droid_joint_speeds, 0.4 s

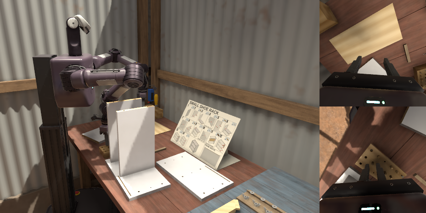R joints 97 16 -130 138 -57 -22 43, 212 -99 73, 0 0 -100, 35 94 0, 20. L joints 106 57 -117 110 -74 4 -42, 444 270 159, 0 -1 -100, -6 -100 1, 66. Torso joints 718. Base. Camera 337 -1392 711, 13 94 -31, 99 -13 1

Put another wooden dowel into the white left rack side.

[-0.29, 0.12, 0.03, -0.14, -0.09, -0.17, -0.19, 0.82, -0.01, -0.01, 0.00, -0.01, 0.01, 0.00, 0.00, 0.40, 0.003, 0.000, 0.000, 0.000]
